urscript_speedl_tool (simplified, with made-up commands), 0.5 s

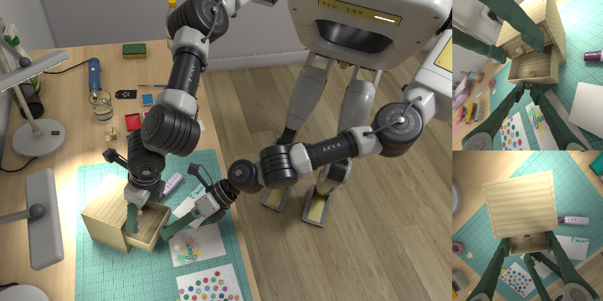R -166 865 519, -16 99 6, 36 0 93, 80. L -102 923 494, -76 58 -29, 26 68 69, 13. Camera 993, 4 77 64, 100 -5 0

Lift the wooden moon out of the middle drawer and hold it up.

right: speedl(in_tool([-0.046, -0.008, 0.006, 0.00, -0.21, 0.00]), a=5)
right: rq_move(191)
left: speedl(in_tool([-0.041, -0.003, -0.064, 0.00, 0.01, 0.00]), a=5)
left: rq_move(199)
